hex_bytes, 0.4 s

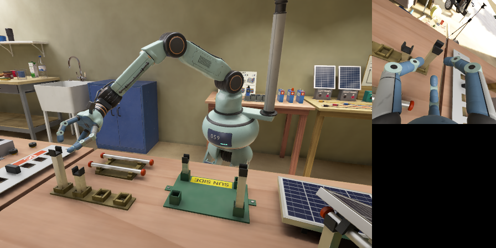R -380 277 597, -27 46 -84, -95 -1 30, 46, tips 0 -32 147, 27 15 147, -27 15 147. Base. Camera 416, 0 32 95, 100 -1 0

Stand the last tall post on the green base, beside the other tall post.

7E880990284B8017D9ABF800800800800800800800800800800800800
